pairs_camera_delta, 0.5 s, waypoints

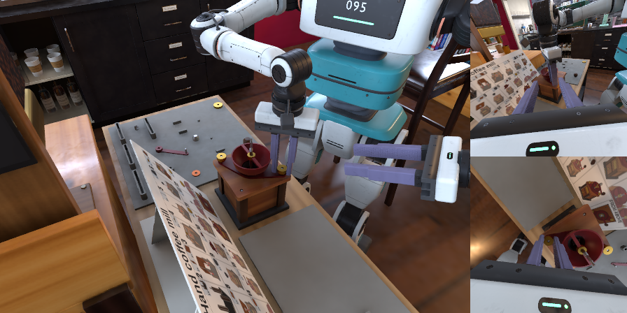R 115 27 759, 3 75 66, -95 -17 25, 24. L 238 5 613, -81 -9 58, 51 -58 63, 54. Base. Camera 1455, -3 -75 -66

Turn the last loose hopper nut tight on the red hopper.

R: position x=+0 y=-1 z=+1 rotation rx=+2.3 ry=+46.9 rz=+41.8 grip=-7 | L: position x=+0 y=-1 z=+0 rotation rx=-0.1 ry=+0.0 rz=+0.0 | base forward=+0 left=+0 turn_left=+0.0
